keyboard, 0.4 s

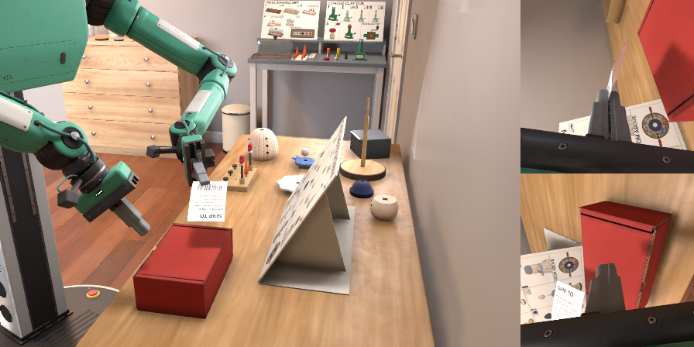R -223 446 818, 60 80 4, -80 60 -6, 0. L -122 425 986, 33 19 -93, 1 98 20, 0. Base. Camera 615, 0 38 93, 100 0 0

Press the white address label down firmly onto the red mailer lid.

L> a34 f38 s56 e9 x1
